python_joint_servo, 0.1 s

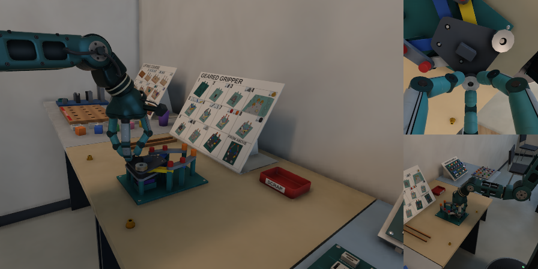R joints -1 8 84 -8 -52 -168, 503 -5 84, 2 0 -100, -99 15 -2, 21, tips 0 -19 152, 16 9 152, -16 9 152. Torso joints 833. Base. Camera 203 -489 318, 73 61 -31, 66 -75 7
arm.servo_j([-0.016, 0.148, 1.473, -0.137, -0.916, -2.928])
arm.gripper.move(0.021)
arm.move_thumb(0.000, -0.019, 0.152)
arm.move_index(0.016, 0.009, 0.152)
arm.move_middle(-0.016, 0.009, 0.152)
torso.move(0.833)
base.move(0.000, 0.000, 0.000)

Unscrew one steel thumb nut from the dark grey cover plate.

arm.servo_j([-0.022, 0.147, 1.488, -0.159, -0.934, -2.896])
arm.move_thumb(0.000, -0.020, 0.152)
arm.move_index(0.017, 0.009, 0.152)
arm.move_middle(-0.017, 0.009, 0.152)
